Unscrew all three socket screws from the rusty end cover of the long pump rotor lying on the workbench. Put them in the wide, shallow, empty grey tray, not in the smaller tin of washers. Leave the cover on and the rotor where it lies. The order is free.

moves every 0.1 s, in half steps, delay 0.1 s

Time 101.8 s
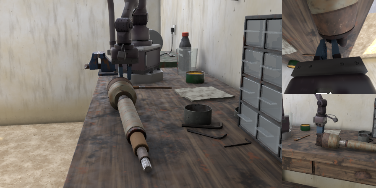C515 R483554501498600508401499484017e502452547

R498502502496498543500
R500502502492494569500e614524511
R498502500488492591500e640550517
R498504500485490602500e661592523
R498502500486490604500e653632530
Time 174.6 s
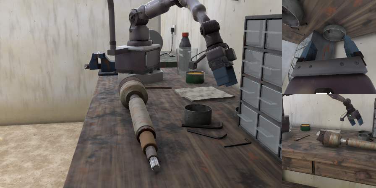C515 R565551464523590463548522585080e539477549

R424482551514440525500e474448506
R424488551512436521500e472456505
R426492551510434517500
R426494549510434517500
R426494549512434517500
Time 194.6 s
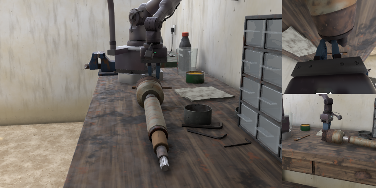C515 R510554503501600509400500500017e542468555

R500502500500498520500
R498502500500496542500
R496502502503494574500e583588549
R498502502503492600500e592638564
R500502502502490610500e568666564
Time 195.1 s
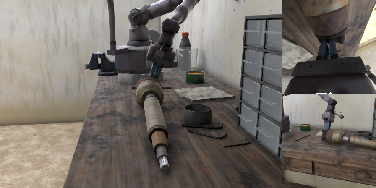C515 R509553503459591508409459497008e553477562

R498500500502490604500e533660549
R498500500502494566500
R500500500
R500500500502500504500
hold
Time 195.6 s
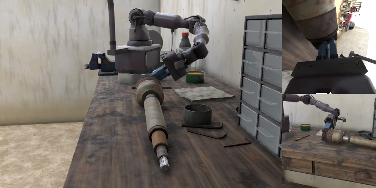C515 R510553503414550504450414494008e562508573

R500500500502500498510
R500500500502502484509
R500500500501504466500
R500500500500506438500
R502498500500508414500e468366459
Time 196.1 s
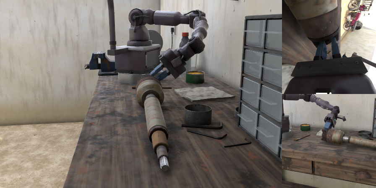C515 R510554503425566506434425494017e562502571

R502498502499508404500e439360445
R500500502499508406500e416376440
R500500500499506428500
R502500498500502454500
R502502500500500476500
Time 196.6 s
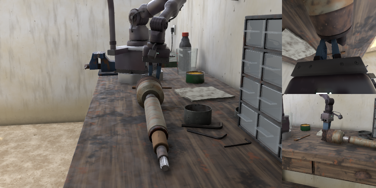C515 R510554503497600509400497500017e543468556

R500500500
hold
hold
R498500500500500520483
R498502500500496544500
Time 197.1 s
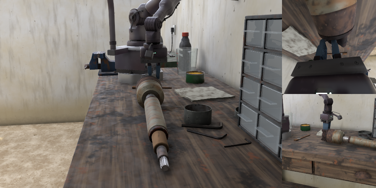C515 R510554503495600509400495500011e544468556

R498502502501494576500e587588552
R498502500501492600500e594638566
R500502500502490610500e570666562
R500500500502490606500e533662547
R500500500502494566500e508602525
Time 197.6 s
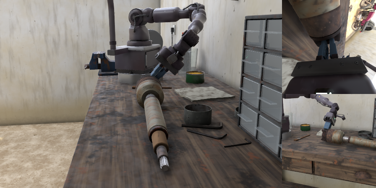C515 R510553503425566506434425494008e561495569

R500500500502498522500
hold
hold
R500500500503502486510
R500500500503502466509
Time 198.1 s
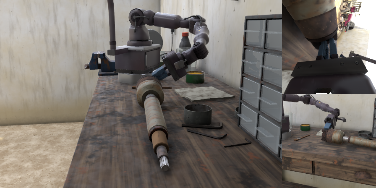C515 R510553503414551504448415494008e562508573

R500500500502506436500
R502498500500508412500e466364457
R502498500499508404500e437358446
R500500500499508406500e414376440
R500500500499506428500
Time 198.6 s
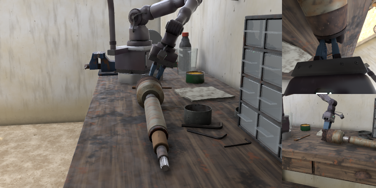C515 R510554503470595508405470498017e555480563

R502500500500504454500
R502500500500502478500
R500500500
hold
R500500500500500500500
R500500500500500504483
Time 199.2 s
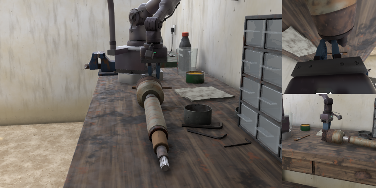C515 R510554503500600508400500500017e542467555

R498502500500498520500
R498502500502496542500
R498504502503494572500e583586549
R498504502501492600500e594636564
R498502502502490612500e572666564
